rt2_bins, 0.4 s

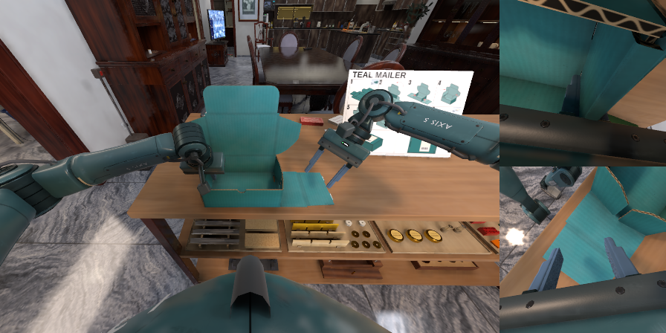R 443 -195 892, -23 46 -86, 64 74 22, 60. L 494 126 839, 41 0 -91, -1 100 0, 9. Base. Head 0 42. Camera 111 0 1223, 75 0 -67, 0 -100 0

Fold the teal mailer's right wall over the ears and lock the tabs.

0 134 95 134 80 94 204 116 128 128 128 128 128 128 240 128 128 128 128 128
